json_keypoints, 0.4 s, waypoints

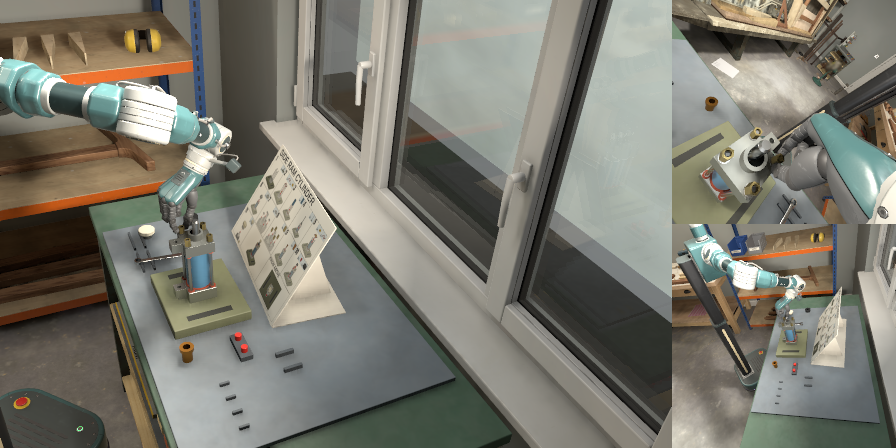R 249 -446 1007, -4 3 -100, -94 33 5, 3, tips 16 34 125, 16 60 126, 6 45 69, -10 42 62, -21 41 56. Base. Camera -837 -1258 1920, 77 30 -56, 40 -92 6
{"arm": {"points": [254.1, -449.4, 1126.5, 260.5, -450.1, 1006.1, 238.5, -442.3, 1007.2], "thumb": [16.3, 34.5, 124.7], "index": [15.8, 60.3, 126.1], "middle": [6.3, 45.3, 69.5], "ring": [-10.0, 41.9, 62.2], "little": [-21.4, 40.8, 56.3]}, "base": [0.0, 0.0, 0.000]}

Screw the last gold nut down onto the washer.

{"arm": {"points": [253.7, -449.5, 1126.4, 261.3, -450.5, 1006.0, 237.1, -442.0, 1007.1], "thumb": [6.3, 33.9, 123.8], "index": [24.9, 61.2, 125.1], "middle": [6.3, 45.2, 69.5], "ring": [-10.0, 41.8, 62.2], "little": [-21.8, 40.8, 56.3]}}
